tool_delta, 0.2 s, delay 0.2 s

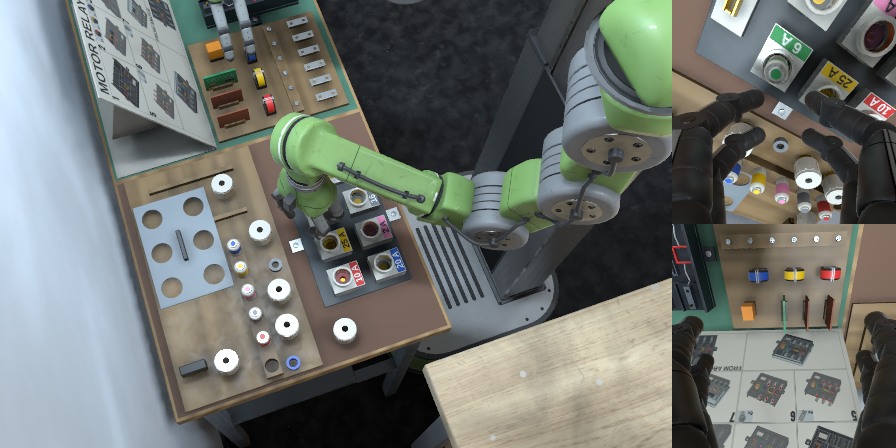R -178 1053 806, 0 100 0, 33 0 -94, 126, tips 18 -74 147, 18 74 147, -18 74 147, -18 -74 147. L -38 1172 490, 0 100 0, 77 0 -64, 32, tips 18 24 147, 18 -24 147, -18 -24 147, -18 24 146. Base. Camera 1261, 1 93 37, 100 -1 0

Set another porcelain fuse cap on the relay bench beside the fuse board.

R500500500500500500500 L403552489500500542501t500499500i500500500m500501500r500499500 B500500500
